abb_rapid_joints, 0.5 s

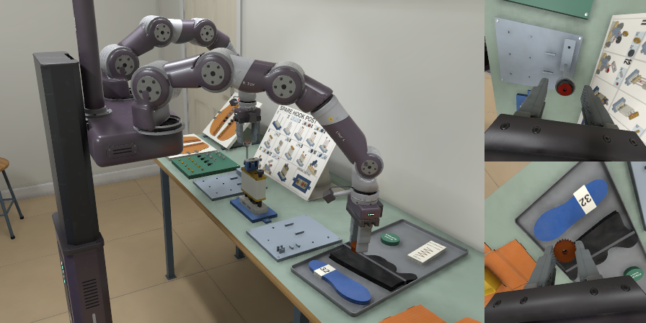R joints 39 75 11 53 0 42 -19, 466 -515 133, 0 1 -100, 34 94 1, 34. L joints 5 56 26 61 1 38 -95, 549 227 184, 0 -1 -100, 100 0 0, 55. Torso joints 917. Base. Camera -273 -1250 742, 44 82 -36, 88 -47 1
T_ROB_R: MoveAbsJ [38.9,74.8,11.2,52.6,0.4,41.5,-19.2], vmax, fine, tool0;
T_ROB_R: g_MoveTo 34.1;
T_ROB_L: MoveAbsJ [4.7,55.6,25.6,60.6,0.6,38.1,-95.0], vmax, fine, tool0;
T_ROB_L: g_MoveTo 55.2;
Set_torso [916.9];
Set_base [0.0,0.0,0.0];

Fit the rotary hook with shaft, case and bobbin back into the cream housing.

T_ROB_R: MoveAbsJ [38.9,74.8,11.2,52.7,0.4,41.5,-19.2], vmax, fine, tool0;
T_ROB_R: g_MoveTo 0.1;
T_ROB_L: MoveAbsJ [4.8,58.3,25.8,59.1,0.7,36.6,-95.0], vmax, fine, tool0;
Set_base [0.0,0.1,0.0];
